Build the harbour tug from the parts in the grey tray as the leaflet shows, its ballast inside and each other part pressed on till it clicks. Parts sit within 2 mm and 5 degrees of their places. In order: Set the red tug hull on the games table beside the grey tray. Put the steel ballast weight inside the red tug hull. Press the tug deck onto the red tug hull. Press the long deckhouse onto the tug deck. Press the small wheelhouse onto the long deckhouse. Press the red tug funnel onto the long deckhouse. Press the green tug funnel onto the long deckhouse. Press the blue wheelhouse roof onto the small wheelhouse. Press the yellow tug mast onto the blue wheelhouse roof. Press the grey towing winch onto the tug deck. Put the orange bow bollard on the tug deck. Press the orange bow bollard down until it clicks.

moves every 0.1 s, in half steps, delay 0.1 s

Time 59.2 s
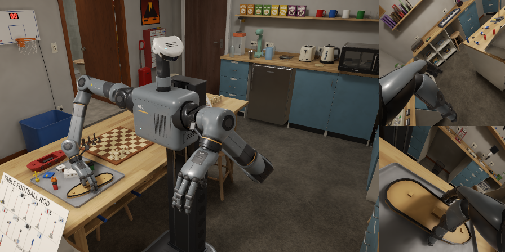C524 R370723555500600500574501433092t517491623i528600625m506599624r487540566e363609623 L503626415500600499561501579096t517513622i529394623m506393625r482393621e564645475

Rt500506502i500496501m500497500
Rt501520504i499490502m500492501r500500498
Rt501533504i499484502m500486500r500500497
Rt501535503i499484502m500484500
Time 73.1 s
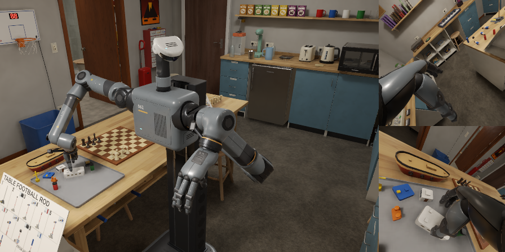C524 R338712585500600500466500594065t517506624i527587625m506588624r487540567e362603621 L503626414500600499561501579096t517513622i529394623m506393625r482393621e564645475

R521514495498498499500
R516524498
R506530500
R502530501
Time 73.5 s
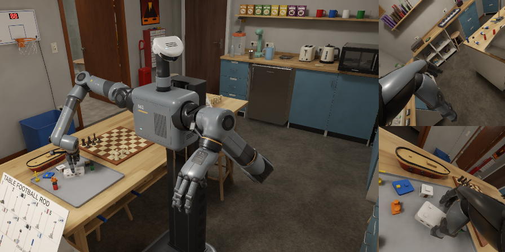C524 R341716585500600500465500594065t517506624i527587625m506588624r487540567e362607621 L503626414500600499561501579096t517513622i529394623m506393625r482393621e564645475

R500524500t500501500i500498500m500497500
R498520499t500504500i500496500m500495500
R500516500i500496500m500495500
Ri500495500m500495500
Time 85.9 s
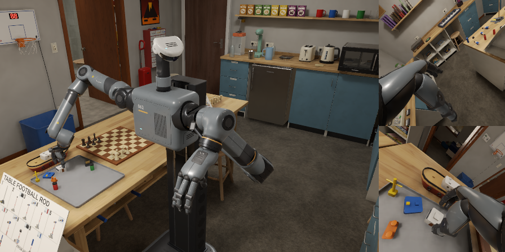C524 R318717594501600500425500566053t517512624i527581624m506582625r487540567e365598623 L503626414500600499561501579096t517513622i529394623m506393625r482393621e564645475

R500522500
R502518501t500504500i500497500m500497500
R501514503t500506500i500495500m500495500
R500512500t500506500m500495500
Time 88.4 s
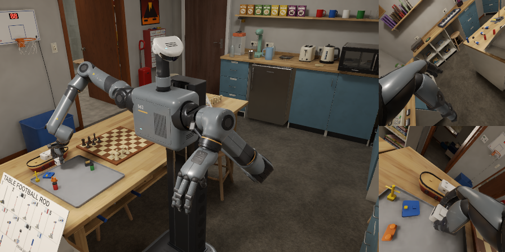C524 R318704595500600501426500567034t517522623i526572624m506572624r487542557e370585623 L503626414500600499561501579096t517513622i529394623m506393625r482393621e564645475

R477436530498542499500
R470458538498552499500
R467476541500556500500
R467486541500558500500
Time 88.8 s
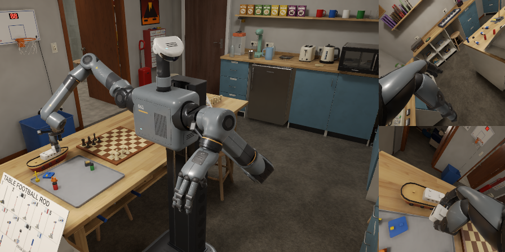C524 R313691601500600500452500588034t517522623i526572624m506572624r487542557e371582623 L503626414500600499561501579096t517513622i529394623m506393625r482393621e564645475

R470494542500558500500
R470498542500556500500
R470500542500556500500
R470502542499558502500
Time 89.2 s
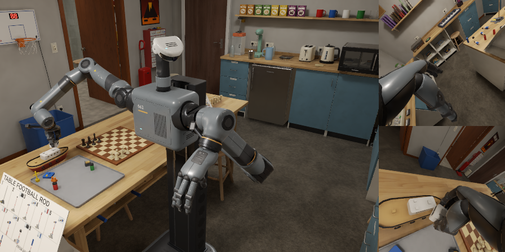C524 R306690610500600500494500600034t517522623i526572624m506572624r487542557e367590623 L503626414500600499561501579096t517513622i529394623m506393625r482393621e564645475

R471508540499558502500
R471514540500556500500
R472524538500552500500
R476534534502546501500
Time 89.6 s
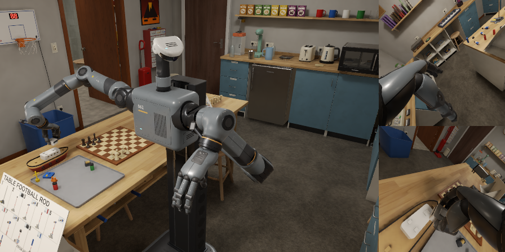C524 R300692619500600500537500593034t517522623i526572624m506572624r487542557e362603621 L503626414500600499561501579096t517513622i529394623m506393625r482393621e564645475

R485536522502528501500
R494532510501512503500
R499518502
hold
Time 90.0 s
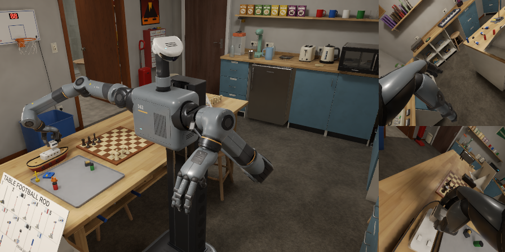C524 R297699623499600500554500584034t517522623i526572624m506572624r487542557e360611619 L502626415500600499561501579096t517513622i529394623m506393625r482393621e564645475

hold
hold
hold
R499508497499496497500
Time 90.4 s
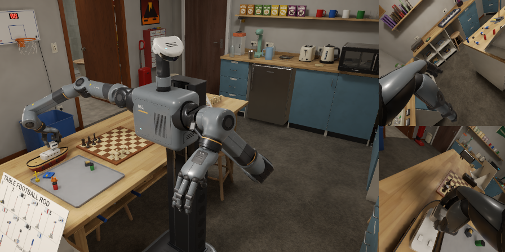C524 R297700623499600500554500584034t517522623i526572624m506572624r487542557e360611619 L503626415500600499561501579096t517513622i529394623m506393625r482393621e564645475

R498516495500492496500
R499516497
R500510500
R500508500
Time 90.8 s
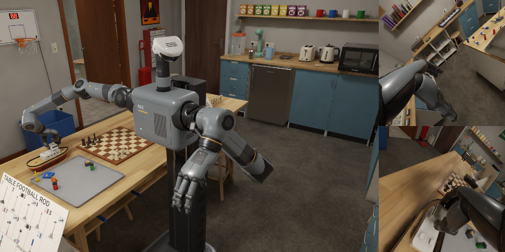C524 R297703622501600500550500586034t517522623i526572624m506572624r487542557e360614618 L503626414500600499561501579096t517513622i529394623m506393625r482393621e564645475

R500506500
R500506500
R500506500
R500508500
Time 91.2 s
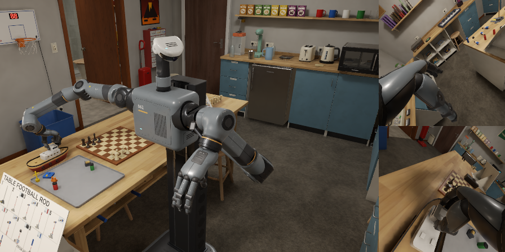C524 R297704623501600500551499586034t517522623i526573624m506572624r487542557e359615618 L503626414500600499561501579096t517513622i529394623m506393625r482393621e564645475

R500508500
R500506500
hold
hold
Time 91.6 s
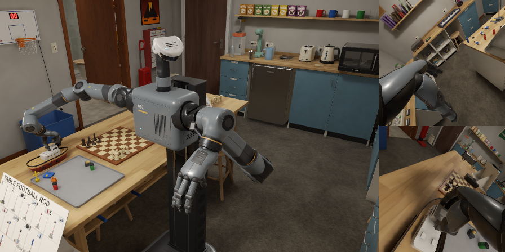C524 R297705623501600500551499586034t517522623i526572624m506572624r487542557e359615617 L503626414500600499561501579096t517513622i529394623m506393625r482393621e564645475

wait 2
R500504500t505535488i499482495m500482494r500501499
R500506500t505537486i498481495m500481493
R500508500
R500510500
R500512500
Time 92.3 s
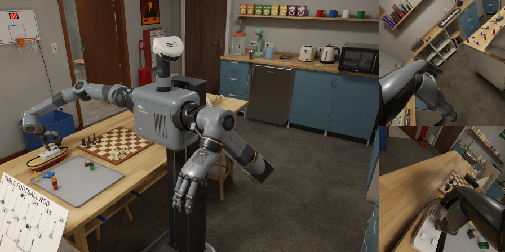C524 R297705623500600500551500586033t517522623i526572624m506572624r486543556e359616617 L503626414500600499561501579096t517513622i529394623m506393625r482393621e564645475

R500514500
R500518500
R500522500
R500524500
R500528500
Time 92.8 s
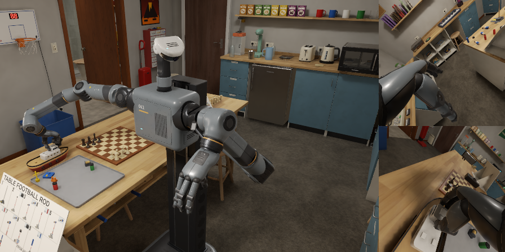C524 R297705623500600500551500586033t517522623i526572624m506572624r486543556e359616617 L504627414500600499561501579096t517513622i529394623m506393625r482393621e564645475

R500530500
R500532500
R500534500
hold
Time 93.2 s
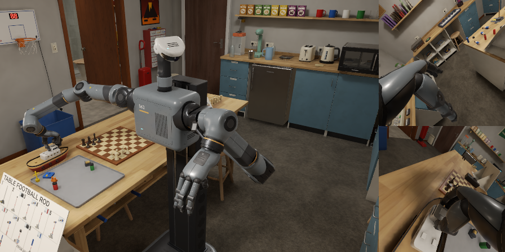C524 R297705623500600501551500586033t517522623i526572624m506572624r486543556e359617617 L504627414499600499561501579096t517513622i529394623m506393625r482393621e564645475

hold
R500526500
R500520500
R498514499
R500508500
R500502500
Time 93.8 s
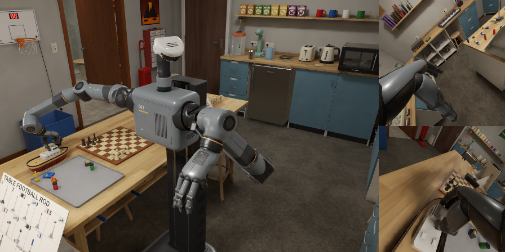C524 R297705623500600500551500586033t517522623i526572624m506572624r486543556e359616617 L503626414500600499561501579096t517513622i529394623m506393625r482393621e564645475

R500498500
R500496500
R500494500
hold
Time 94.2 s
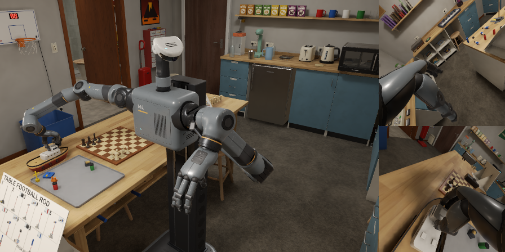C524 R297705623501600500550499586034t517522623i526572624m506572624r486543556e359615618 L503626415500600499561501579096t517513622i529394623m506393625r482393621e564645475

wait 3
R500496500
hold
hold
R501500498t503529491i499486497m500486495
R501502498t501510498i500495499m500495499
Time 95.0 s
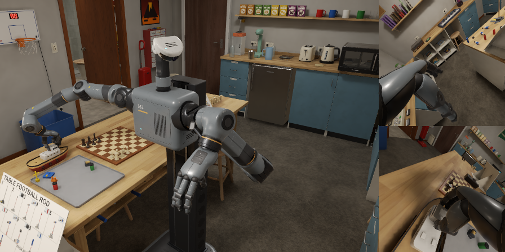C524 R297704623501600500551499586034t517522623i526572624m506572624r486543556e359615617 L503626415500600499561501579096t517513622i529394623m506393625r482393621e564645475

R502502501t500499500i500501500m500501500
Rt500499500i500501500m500501500
Rt500499500i500502500m500502500
Rt500499500i500502500m500502500
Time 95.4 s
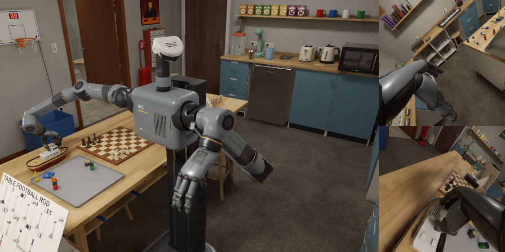C524 R297705623501600500551500586039t517519623i526574624m506574624r486543556e359615617 L503626414500600499561501579096t517513622i529394623m506393625r482393621e564645475

Rt500494500i501506500m500505500r500499502
Rt500493500r500499505
Rt500496500i500503500r500499505
Rt500499500i500499500r500499505
